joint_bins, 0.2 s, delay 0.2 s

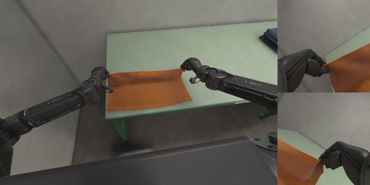R joints 32 80 -58 115 -14 -24 104, 539 -329 919, 53 20 -82, 84 -1 54, 0, tips 14 39 104, 19 44 106, 4 41 105, -11 38 102, -23 40 92. L joints 47 47 -73 121 -10 -61 89, 546 98 919, 53 -22 -82, -84 0 -54, 0, tips 15 -33 105, 18 -42 106, 4 -42 106, -11 -38 102, -23 -40 92. Torso joints 712. Base. Head -9 57. Camera 122 -11 1368, 53 -8 -84, -15 -99 0

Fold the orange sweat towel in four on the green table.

114 136 128 136 98 120 155 0 128 128 128 128 128 128 128 128 128 128 128 128 128 128 128 118 131 127 135 114 125 133 0 128 128 128 128 128 128 128 128 128 128 128 128 128 128 128 128 128 128 128 128 128
